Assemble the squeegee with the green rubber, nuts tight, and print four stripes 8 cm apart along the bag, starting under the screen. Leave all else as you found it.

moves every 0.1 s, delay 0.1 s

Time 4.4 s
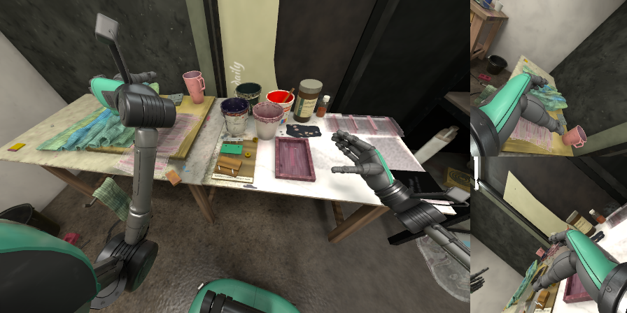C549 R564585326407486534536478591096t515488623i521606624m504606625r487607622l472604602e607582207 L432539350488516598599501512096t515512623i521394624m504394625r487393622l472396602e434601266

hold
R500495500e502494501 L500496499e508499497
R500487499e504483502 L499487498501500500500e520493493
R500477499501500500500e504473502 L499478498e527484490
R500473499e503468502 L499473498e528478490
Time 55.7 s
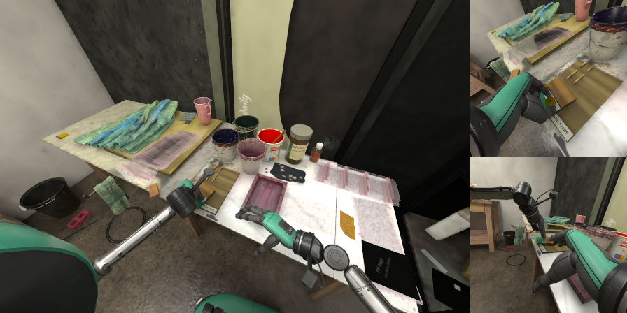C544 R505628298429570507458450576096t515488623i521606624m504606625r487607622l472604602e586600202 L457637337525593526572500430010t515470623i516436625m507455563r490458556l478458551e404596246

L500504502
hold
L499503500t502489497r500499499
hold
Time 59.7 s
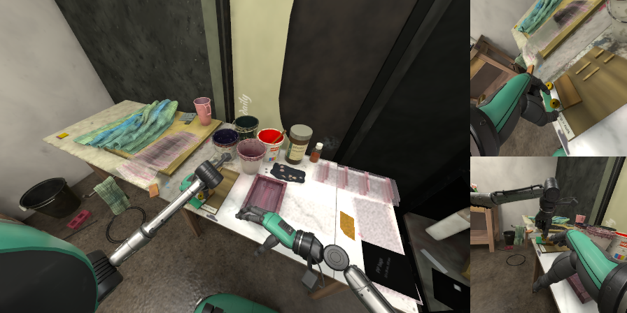C544 R505628298429570507458450576096t515488623i521606624m504606625r487607622l472604602e586600202 L458635338500600500584500446032t515485625i516420627m506457581r490459566l479461560e421601264

Lt500524497i506482498m500442538
Li505488498m501456517
Li505492498m502475502
Lm501489499
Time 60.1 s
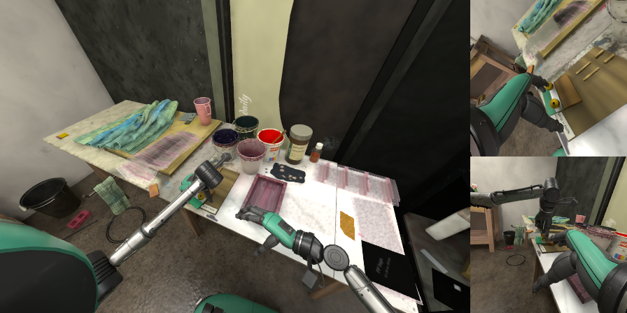C544 R505628298429570507458450576096t515488623i521606624m504606625r487607622l472604602e586600202 L458635338500600500584500446094t515510623i521398625m505404626r490459566l479461560e421601264

hold
Lm500497500
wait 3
Rt505503501i500503499
Rt534524502i501513494m500508499r500503499
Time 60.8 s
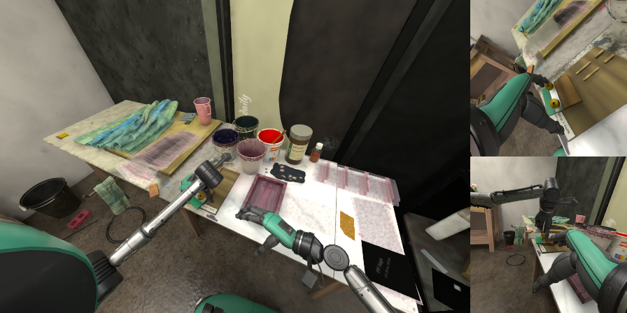C544 R505628298429570507458450576096t515488623i521606624m504606625r487607622l472604602e586600202 L458635338500600500584500446096t515512623i524394624m506394625r490459566l479461560e421601264

Rt557554489i503522488m500522495r499512496l498504497
Rt554580469i505532477m500535486r497525488l494507495
Rt517589453i505526479m500532483r496528483l491513489
Rt486568461i503516485m501521486l490516486
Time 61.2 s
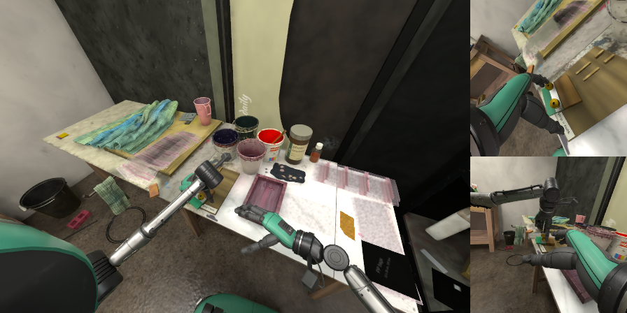C544 R505628298429570507458450576068t578550606i525632609m504634617r486625614l469607601e586600202 L458635338500600500584500446096t515512623i524394624m506394625r490459566l479461560e421601264

Ri501505494m501511491r498510492l493511489
Rt488511494i499498502m500504497
Rt495495505i493478517m499479513r500492506l499501499
Rt494480512i490447526m499429517r502455518l502480511
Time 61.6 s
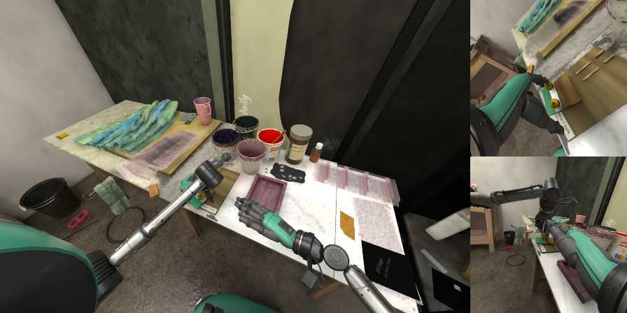C544 R505628298429570507458450576027t559601576i526637604m504650606r483640603l461618591e586600202 L458635338500600500584500446096t515512623i524394624m506394625r490459566l479461560e421601264

Rt483466512i493423519m501401483r505413499l510440508
Rt471456502i497432506m503420456r506414462l516424480
Rt471462494m502463453r505447446l512445460
Rt480476494l509479461
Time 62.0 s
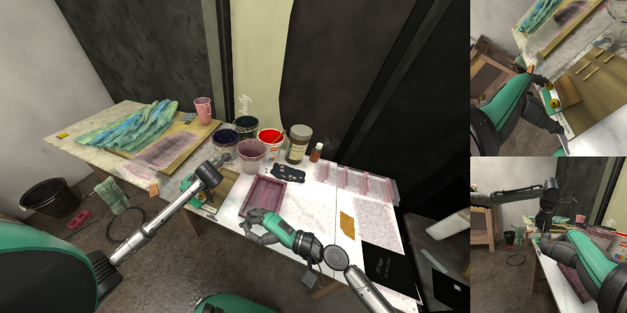C544 R505628298429570507458450576000t538563587i516558627m505546588r489545592l471547589e586600202 L458635338500600500584500446096t515512623i524394624m506394625r490459566l479461560e421601264

Rt490488497
Rt495497496l501499494
Rt498498498i501497499r500500499
Rt499499498
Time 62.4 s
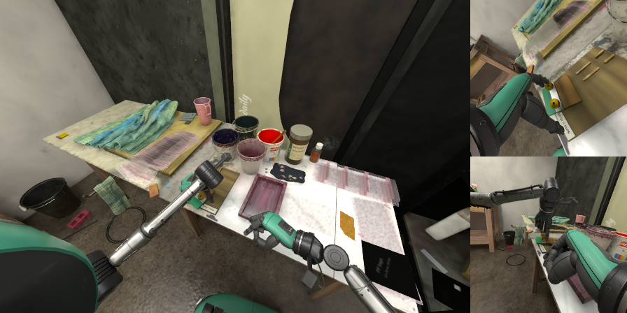C544 R505628298429570507458450576000t523545583i517550625m506544575r490540567l477539561e586600202 L458635338500600500584500446096t515512623i524394624m506394625r490459566l479461560e421601264

Rt499499499
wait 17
L499500501500501501500t500494501i500505501m500502500
L498500501500502501500t500487501i500512501m500508500
L498500501500501500500t500483501i500516501m500513500
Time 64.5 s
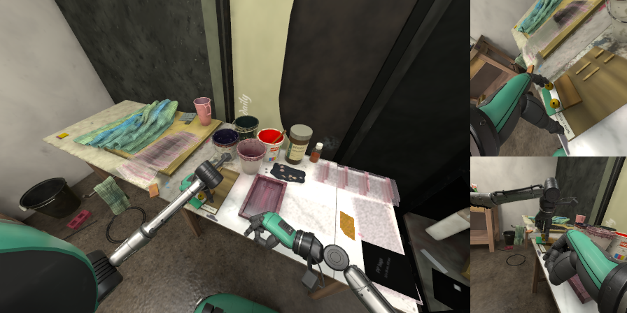C544 R505628298429570507458450576000t521544581i518548624m506544575r490540566l478538560e586600202 L457635338499600500584501445096t515509623i524397624m506395625r490459566l479461560e420601264

L498500501500499500500t500486500i500514500m500513500
L497500501500499500500t500487500i500514500m500512500
L497499501500501500500t500487500i500514500m500512500
L498499501500501500500t500486500i500513500m500512500
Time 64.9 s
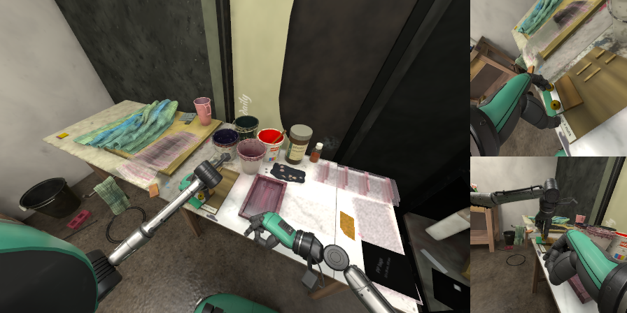C544 R505628298429570507458450576000t521544581i518548624m506544575r490540566l478538560e586600202 L456635339499600500584500445063t515491624i524416625m506410625r490459566l479461560e420601264

L498500502500499500500t500489500i500510500m500512500
L497500502500499500500t500497500i500504500m500512500
L497500501500501500500t500499500i500503500m500505500
L498500501500500500500t500498500m500505500
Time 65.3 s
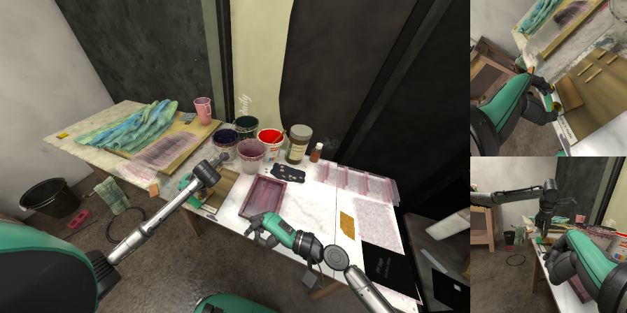C544 R505628298429570507458450576000t521544581i518548624m506544575r490540566l478538560e586600202 L455635339499600500584500445039t515480624i524427625m506426625r490459566l479461560e419601264

L498500501t500498500m500500499
L498500501500500500500t500500501m500502500
L497500501t500499500
L497500501t500494499i499503500m500503500r500500498l500500499
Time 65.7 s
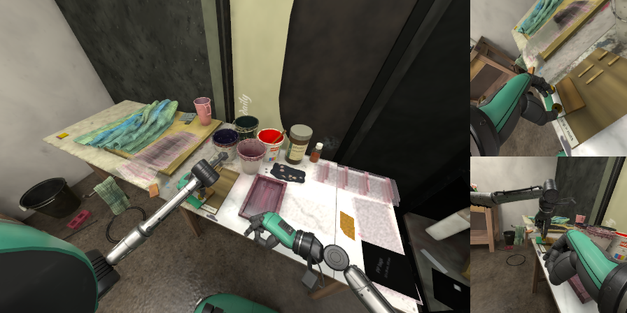C544 R505628298429570507458450576000t521544581i518548624m506544575r490540566l478538560e586600202 L455635340499600500584500445036t515479625i524429625m506427625r490459566l479461560e419601264

L498500501500499500500t500498499i499500500m501500500r500501500l501500500
L498500501500500500500m501500500l501500500
L498500501500501500500i500499500r500500501l500500501
L498503500
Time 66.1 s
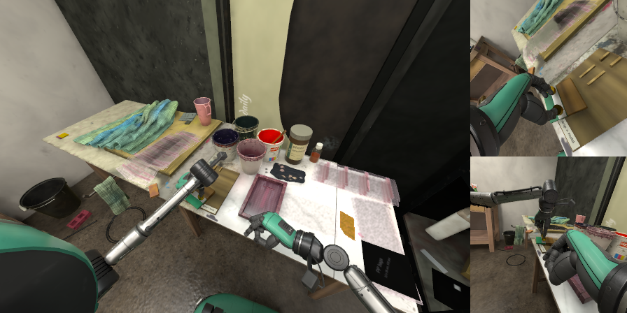C544 R505628298429570507458450576000t521544581i518548624m506544575r490540566l478538560e586600202 L453635340499600500584500445033t515477624i523429625m507428625r490460566l479461559e418600264

L500505500500499500500m499500500
L500507500
L500506500
L500506500t500501501i501499501
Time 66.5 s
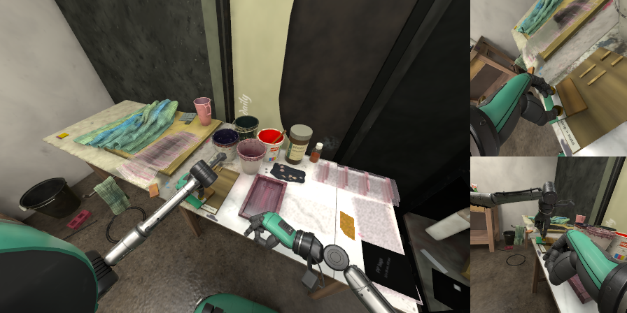C544 R505628298429570507458450576000t521544581i518548624m506544575r490540566l478538560e586600203 L453637341499600500584501446033t515477624i523429625m506428625r490460566l478461560e419601264

hold
hold
Lt501501501
L501504499
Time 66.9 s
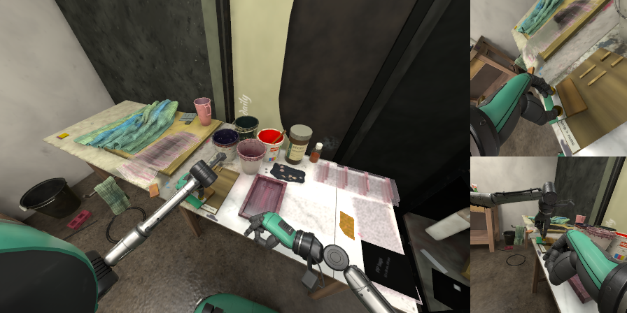C544 R505628298429570507458450576000t521544581i518548624m506544575r490540566l478538560e586601203 L453637341500600500584500446033t515477624i523430625m506428625r490460566l478461560e419601264

L502498498i501498500
L507496496i501498500
L513497493500500500500
L513501493i500501500
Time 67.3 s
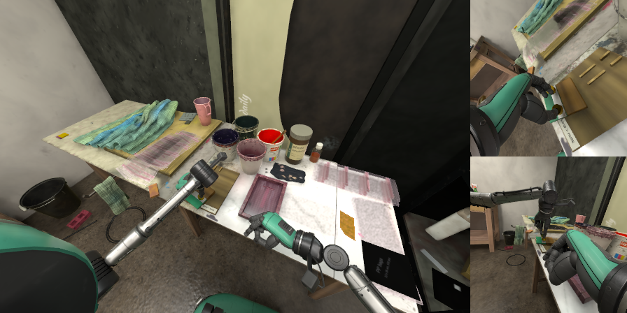C544 R505628298429570507458450576000t521544581i518548624m506544575r490540566l478538560e586600202 L455636339500600500584500446035t515478625i524428625m506428625r490460566l478461560e420601263

L507505496
L502506499t500500499
hold
hold
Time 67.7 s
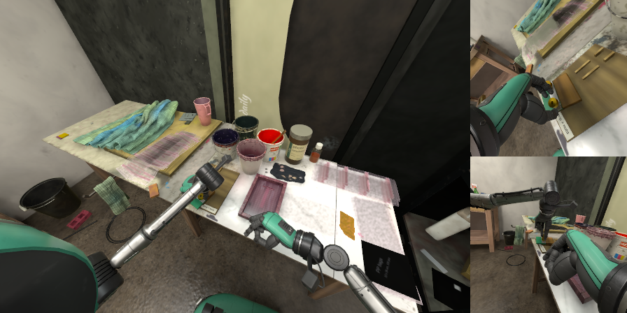C544 R505628298429570507458450576000t521544581i518548624m506544575r490540566l478538560e586600202 L458638338500600500584500446034t515478625i524429625m506428625r490460566l478461560e422602263

hold
L499502500500499500500t499498500i500503500m500502500
L499504500500498499500t499492500i500505500m500508500
L499504500500501499500t500490500i500506500m500510500
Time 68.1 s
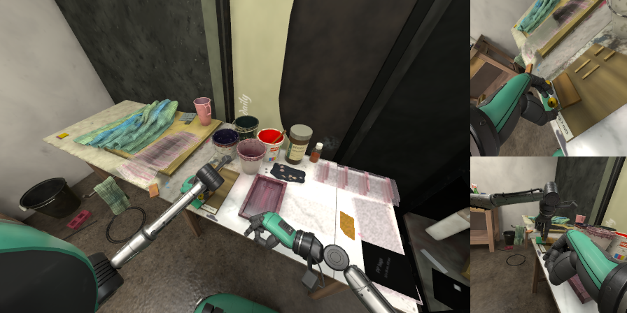C544 R505628298429570507458450576000t521544581i518548624m506544575r490540566l478538560e586600202 L458638338500600500585500447030t515476624i524431626m506431625r490460566l478461560e422602263

L500502499501508500500t500496500i500506500m500504500
L500501499501527501500t500501500i500503500m500501500e469488494
L500501499501545501500t501494498i499503499m500502499r500500499l500500499
L500501499501554501500t502483495i498507497m500508497r500500497l501500497
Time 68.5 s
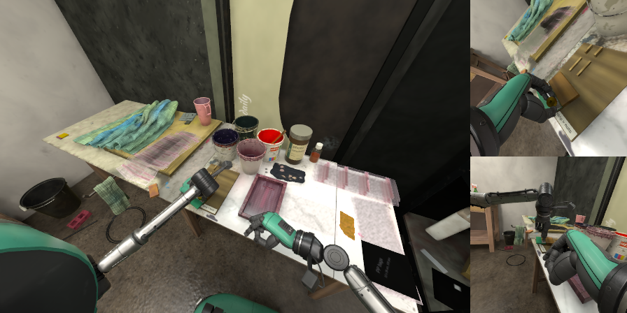C544 R505628298429570507458450576000t521544581i518548624m506544575r490540566l478538560e586600202 L457640338499600500561500421021t515472624i524436626m506436625r490460566l478461560e410598260

L500500498501556500500t503474490i498512495m500512494
L501499498501557500500t502476491i498512496m500511495r500500497e445448502
L501499498501553500500t501476491i498514496m500512495r500500497l501500497
L500498500501534499500
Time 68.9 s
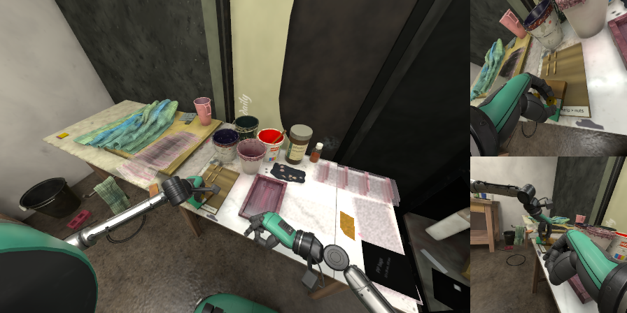C544 R505628298429570507458450576000t521544581i518548624m506544575r490540566l478538560e586600202 L457640338499600500487500401017t516468623i523437625m506437624r490460563l479461556e389578260

Lr500500497
Lt502479492i498511496m499511495r500500497l500500498
L501499500500500500500t501485495i499508497m499508497l500500498
Lr500499497l500499498
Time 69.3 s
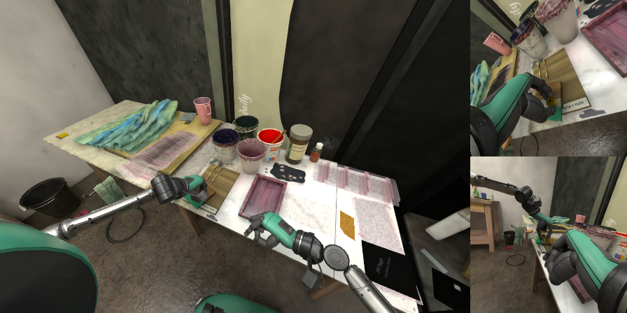C544 R505628298429570507458450576000t521544581i518548624m506544575r490540566l478538560e586600202 L457639338500600500476500403017t515469623i523437625m506437625r490460560l479461554e386574261

Lt502486496l500499498
L500499500500504500500t502485496
L501501499500523500500
L501501498500542500500t502483495r499499499l500499499e485456522
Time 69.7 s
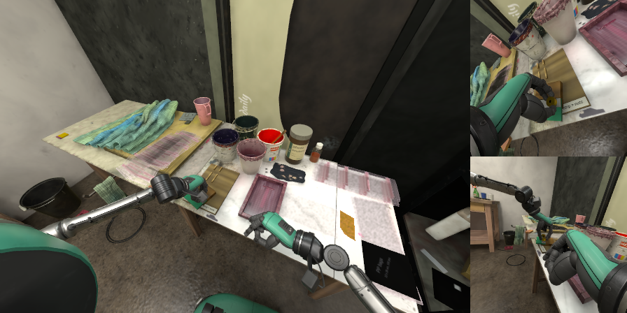C544 R505628298429570507458450576000t521544581i518548624m506544575r490540566l478538560e586600202 L458640338500600500463500407017t515469624i524437625m506437625r490459557l479460552e385571262

L499501499501545500500t501482494m500508497e489455526
L498501501501538500500t502480493i498510497m500510496r500499499e496468522
L498501502501534500500t502477491i498512496m500511495r500498499l500499500
L497501502501535501500t502476491
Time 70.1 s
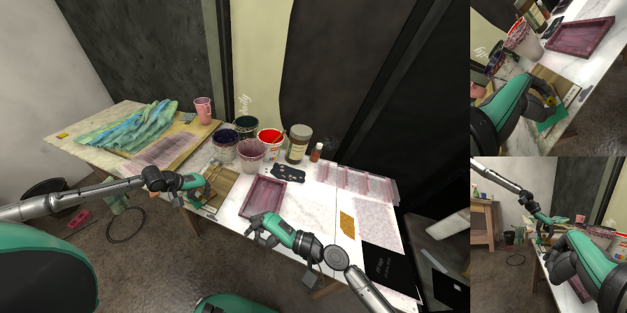C544 R505628298429570507458450576000t521544581i518548624m506544575r490540566l478538560e586600202 L457639338499600500418500442016t515469624i524437625m506438625r490458556l478459551e382558271

L498501501501537501500
L499501501501539500500m499512495
L500501501500545500500t502477491
L500501501500552501500t501478491m499511495
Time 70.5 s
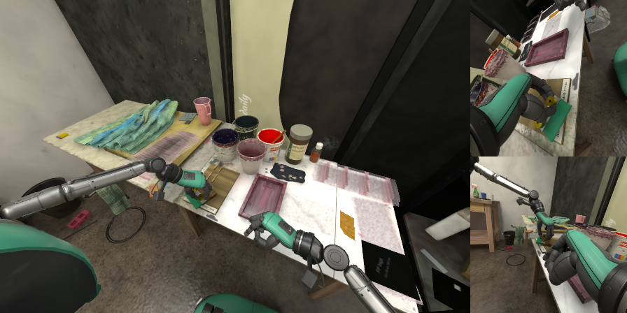C544 R505628298429570507458450576000t521544581i518548624m506544575r490540566l478538560e586600203 L457639338500600500400500496016t516468624i524437625m505438625r490457556l478458551e388565276

L501502501501556501500
L501502501501556501500
L501502501500556501500e540508535
L501502501500557502500
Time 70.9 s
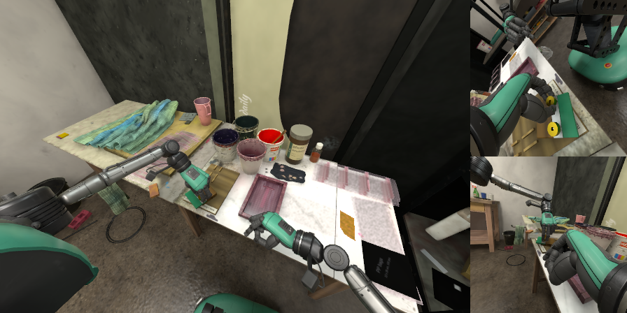C544 R505628298429570507458450576000t521544581i518548624m506544575r490540566l478538560e586600203 L457639338501600501427500568016t515468623i524437625m505438624r490457556l478458551e402572288

L501502501501557502500t501476491
L501502500501556502500
L500502500500539502500
L500502500500517501500
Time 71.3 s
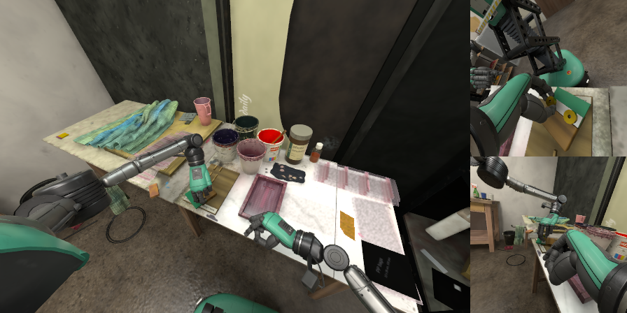C544 R505628298429570507458450576000t521544581i518548624m506544575r490540566l478538560e586600202 L457639338501600500491500600016t515468623i524437625m505438624r490457556l478458551e415572298

L500502500
hold
L500502500500500501500t501480493i498511497m500510496
L500501500500501501500t500492498i499504499m500504499
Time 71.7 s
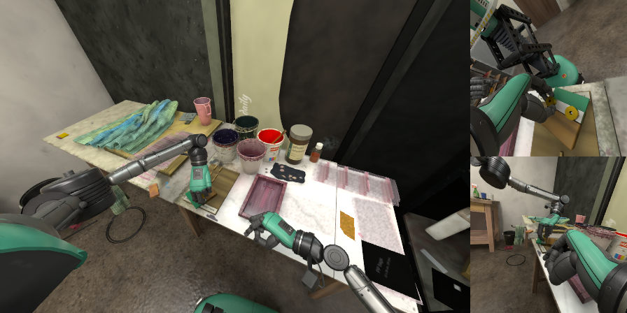C544 R505628298429570507458450576000t521544581i518548624m506544575r490540566l478538560e586600203 L458639338501600500494500600016t515468623i524437625m505438624r490457556l478458551e416572298

L500499500t500501500i500499500m500499500
L500496500500483500500t500501500i500499500e490497496
L499492500500460500500t500501500i500498500m500498500e476496488
R495501506500501500500 L498491499499447500500t500501500i500498500m500498500
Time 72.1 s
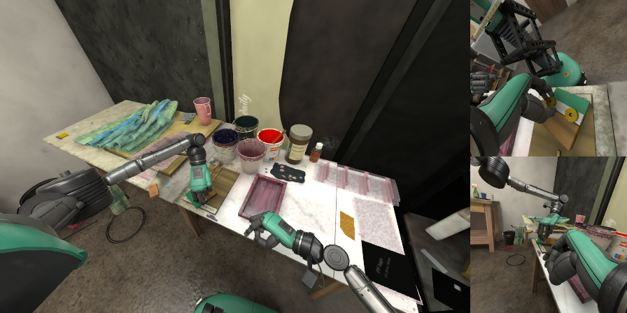C544 R505628298429570507458450576000t521544581i518548624m506544575r490540566l478538560e586600202 L458638338500600501469499595020t514471624i524435625m505436625r490457556l478458551e411571296

R489502513 L498494499499443499500t500504500i500496500m500496500
R484504520500502500500 L499497499499442498500t500506500i500495500m501495500r500501502l500500503
R481505526500503500500 L499498499499442498500m501495500r500502506l501502505
R479506529500504500500 L499499499499443499500i500497500r500502504l501503505e461479468
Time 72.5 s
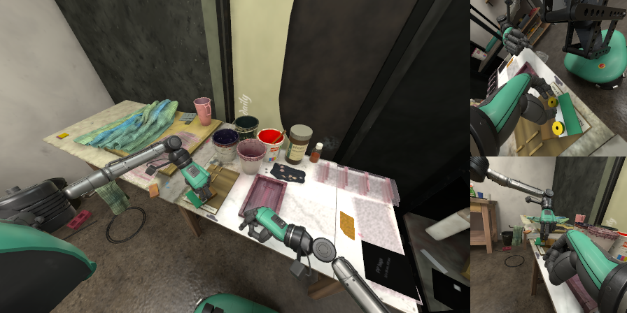C544 R499630306429570509461450577000t521544581i518548624m506544575r490540566l478538560e581604209 L457636338500600501410499543030t514476624i524430625m506431625r490458558l478459553e396569283

R479505529500504500500 L500499499499443499500t501502501r500502506l501502504
R481505525500504499500 L500499498499448498500r500501505l500500503
R484504521501503499500 L501499498499456498500l500500502
R486504519501503500500 L501499498499461499500l500500502
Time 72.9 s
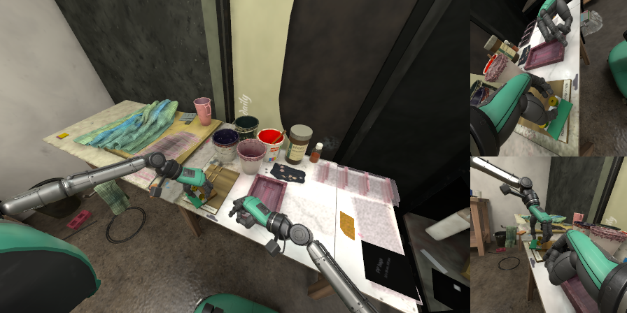C544 R491632317430570512464450579000t521544581i518548624m506544575r490540566l478538560e572606219 L457636338499600500404499471034t515478625i524429625m506429625r490460565l478460558e384559274

R486503519 L501500498499463499500r500500501
R486503518500502500500 L501500497500465499500e494494491
R487503518500503500500e494498519 L502499498500466499500e497506489
R486504519500503500500e494497521 L502499499499462499500e501525484
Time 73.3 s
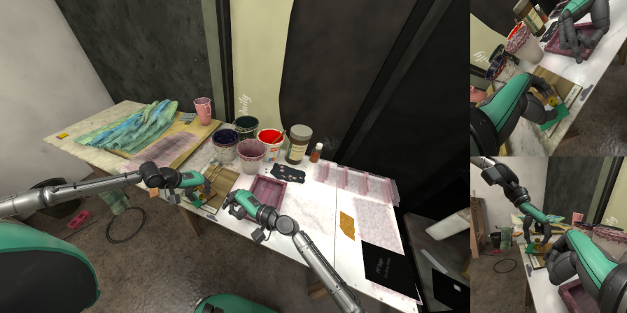C544 R485633325430570515467450580000t521544581i518548624m506544575r490540566l478538560e567606226 L457636338499600500431499428034t515478625i524429625m506429625r490460566l478461559e381556270

R483505523500503499500e486497523 L501499501499454499500e508544478
R480505527500504500500 L498499502500447500500
R479505529500504500500 L497499503500443500500
R478506529500504500500 L498499503500442500500
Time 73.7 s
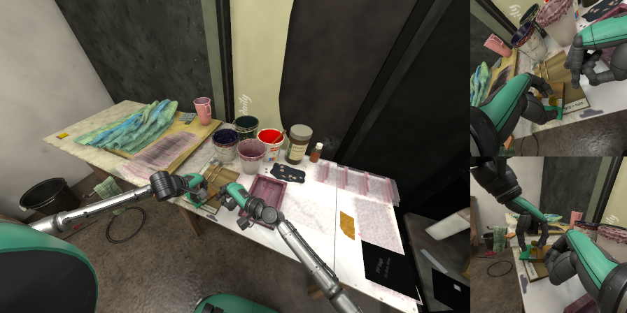C544 R478635334431570517470450581000t521544581i518548624m506544575r490540566l478538560e562605233 L458636338500600500485500401034t515478625i524429625m506429625r490460566l478461559e385570264

R478506528500503499500e478489528 L499500502499442500500
R480506526500503500500e485486530 L500502501498442500500
R485504522501503500500e489486526 L501505501498443500500
R490503514e492490517 L502505500498453500500
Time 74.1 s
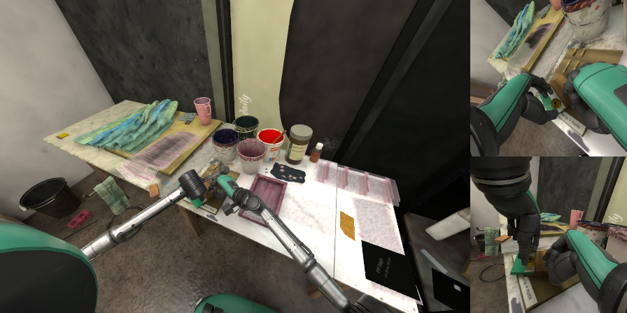C544 R468638346432570521474450583000t521544581i518548624m506544575r490540566l478538560e552599247 L457637338501600501570500429034t515478625i524429625m506429625r490460566l478461559e411597263

R495501506e496495508 L503502499499475501500
R499501501500501500500e499499502
hold
L500500499
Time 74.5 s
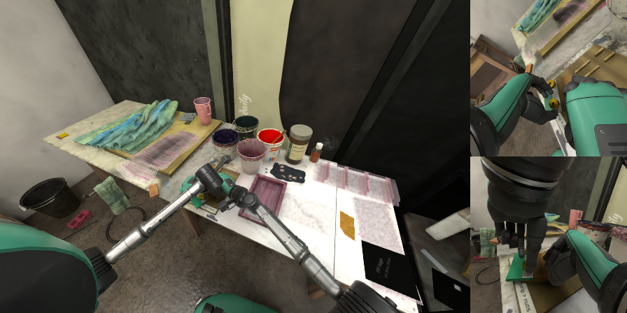C544 R467638348432570522475450583000t521544581i518548624m506544575r490540566l478538560e550598250 L458637338500600501584500446034t515478625i524429625m506429625r490460566l478461559e418600265

R500500500
hold
R502502499499502499500
R504504499499505499500
R506505498500506500500
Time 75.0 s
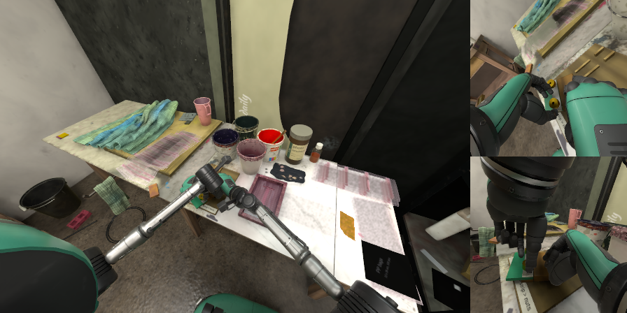C544 R468639348433571523476451584000t521544581i518548624m506544575r490540566l478538560e551598250 L458638338500600500584500446034t515478625i524429625m506429625r490460566l478461559e418600265

R506506497500507500500e502506491
R506507498500506500500e499506490
R504507498500505500500e496505491
R502509499500503500500e499501498
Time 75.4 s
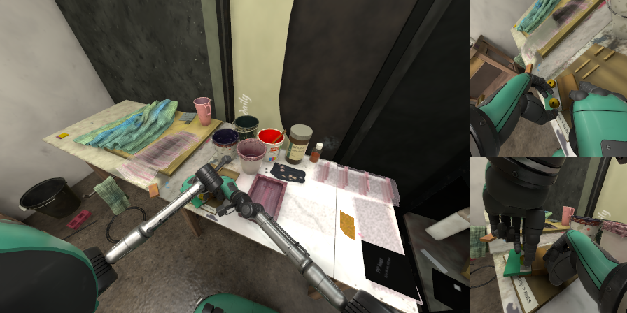C544 R470642347435571529484451586000t521544581i518548624m506544575r490540566l478538560e551600245 L458637338500600500584500446034t515478625i524429625m506429625r490460566l478461559e418600265

R500509499e505496506
R501509500i499501500
Ri499501500
hold
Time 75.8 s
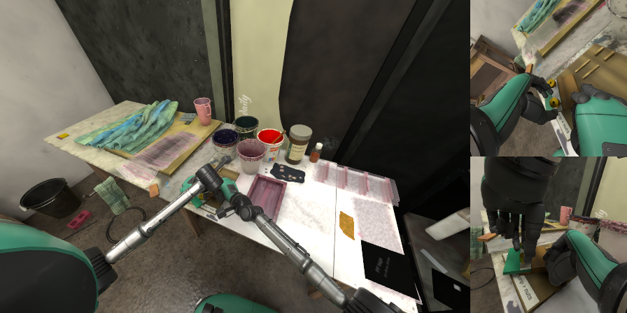C544 R470642348435569531486449585000t521544581i517548624m506544575r490540566l478538560e553599248 L458637338500600501584500446034t515478625i524429625m506429625r490460566l478461559e418600266

Ri499502501
Ri499503501 L500501501t500497500i500501501m500501501
Ri499502501 L502503501499498500500t500494500i500507501m500507501
Ri500499499 L504506502i500510500m500509500
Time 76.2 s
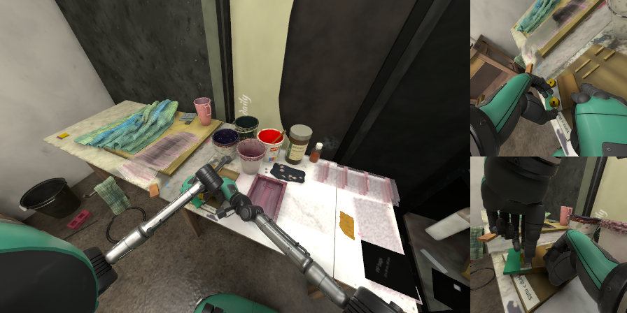C544 R470643348435570531486449585000t521544581i517548625m506544575r490540566l478538560e553599248 L458638338500600500585500447030t515475625i524430626m506431626r490460566l478461559e419600266

L503505502499501500500t500495500i500507500m500506500
L501503501500507500500t500495500m500504500
R501509499i499502501 L501501500500525500500t500497499i499503499m500502499
Ri500498500 L501501499501543500500t501489496i499508497m500506497r500499498l501500499e452477491
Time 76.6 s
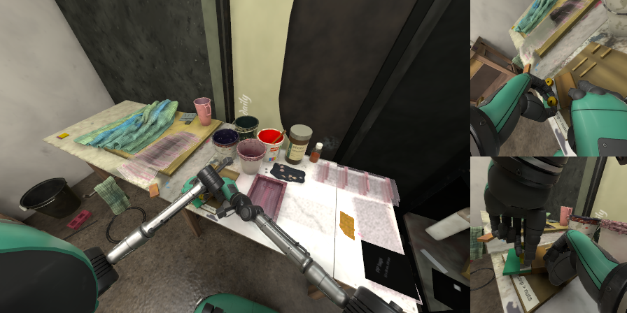C544 R470642348435569531486449585000t521544581i517549624m506544575r490540566l478538560e553599248 L458639338500600499576500435020t515471625i524435626m506437626r490460566l478461559e415599265

Ri499502501 L501501498501554500500t502482494i498512496m500509496r500500497l501500497
Ri500498499 L501501498500556500500t502481494i498513496m500510496
Ri500498499 L501501498500557500500t501482494i498514496m500510496r500500497
L502501497500557499500r500500497l501500498
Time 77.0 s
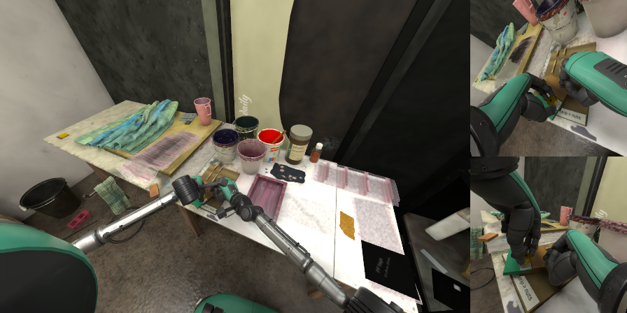C544 R470642348435569531486449585000t521544581i517548624m506544575r490540566l478538560e553599248 L458640338499600500508500400017t515468624i524435626m506437625r490460563l479461556e393582262

Ri500499500 L502501496500556499500i497515495m500511495l501499498
L501502496500554499500i497514495r500500497l500499498e477445520
L500501497500547499500e487454522
L498501499500538499500t504484495r500499497l500500498
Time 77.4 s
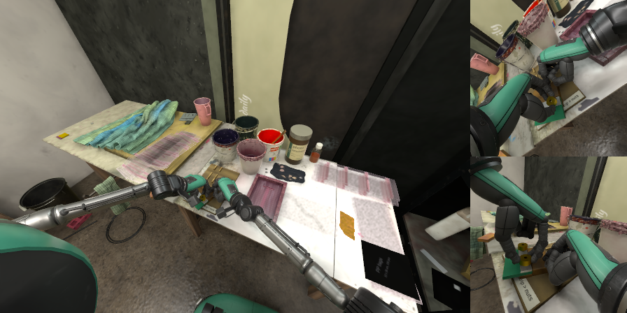C544 R470642348435569530486449585000t521544581i518546624m506544575r490540566l478538560e553600247 L458639337499600500437499423016t513468623i524436626m506437625r490460559l479460554e382561269

R502509500499501499500i499501500 L498502500500533499500e501485513
L498502500500533500500t505483494l500499498
Ri499502500 L497502500500535501500
L498502500500537501500r499499499
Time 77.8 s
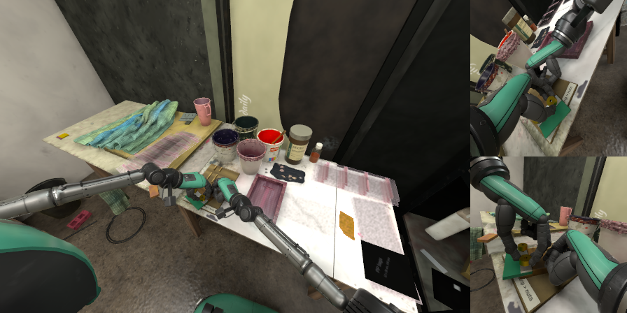C544 R470642348435569531487449585000t521544581i517547624m506544575r490540566l478538560e553600247 L458639338499600500408500461016t515467623i525436626m506437625r490459557l478459552e384559274

Ri499502500 L498502500500541500500
Ri499503501 L497502500500548500500
Ri499503501 L497503501500554501500t502484494i497515495r500499499l500499499
Ri500497499 L497503501500557502500
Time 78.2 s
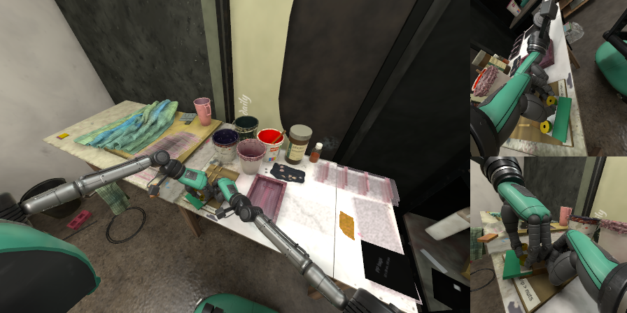C544 R470642348435569531487449585000t521544581i517548624m506544575r490540566l478538560e552600247 L458639338501600501404500526016t515467623i525436626m506437625r490458557l478458552e393569281

Ri499500500 L497503501500557502500
Ri501494498 L497503502500557502500
Ri500498499 L496503502500557502500
Ri501493497 L496503502500557502500e535497527
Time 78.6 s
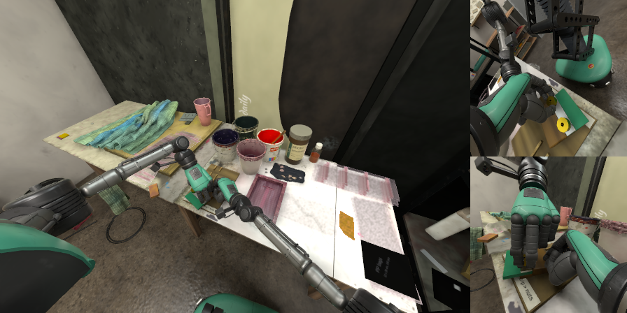C544 R470642348435569531487449585000t521544581i517547624m506544575r490540566l478538560e552600248 L458639338502600500453501588016t514468623i524437625m506437625r490458556l478458551e409573294

Ri501495498 L496503503500547502500
L496502503500525502500t505482494i498512496r500499500
Ri502490496 L496502503500508502500
Ri501492497
